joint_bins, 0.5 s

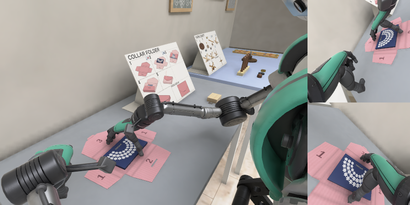R joints 48 3 -56 91 6 -85 50, 525 89 835, 4 1 -100, 99 13 4, 96, tips 13 -24 116, 21 114 120, 4 115 121, -13 115 117, -27 106 101. L joints 5 55 8 115 73 -58 -26, 504 311 907, 27 -6 -96, -76 60 -25, 38, tips 15 -11 114, 15 -83 115, 6 -44 74, -10 -40 66, -21 -39 60. Torso joints 235. Base. Camera 134 456 1289, 51 -73 -46, -81 -58 1

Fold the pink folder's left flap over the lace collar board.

131 127 131 132 130 121 126 255 128 130 129 128 128 128 128 128 128 128 128 128 127 130 127 128 128 128 128 128 128 128 101 128 128 128 128 128 128 128 128 128 128 128 128 128 128 128 128 128 128 128
